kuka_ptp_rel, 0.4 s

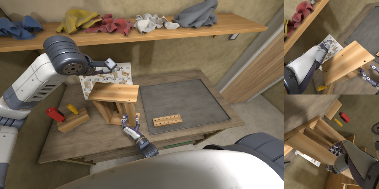R joints -32 -2 -26 110 -1 9 -105, 404 -19 161, 97 -26 0, 26 97 0, 43, tips 14 15 125, 27 72 125, 5 73 125, -12 73 122, -28 83 110. L joints 68 30 -54 124 55 -102 53, 477 58 402, -3 1 -100, -93 37 3, 30, tips 56 -104 74, 26 -143 97, 5 -154 102, -18 -145 97, -40 -124 84. Torso joints 876. Base. Head -14 52. Camera 123 -18 741, 60 -15 -79, -24 -97 0

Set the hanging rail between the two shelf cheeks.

R: PTP_REL {A1 0.40, A2 0.11, A3 -0.12, A4 -0.67, A5 -0.12, A6 1.36, A7 0.14}
R: GRIP(28.0)
R: SET_thumb({thumb_x 1.9, thumb_y -0.3, thumb_z 0.0})
L: GRIP(30.0)
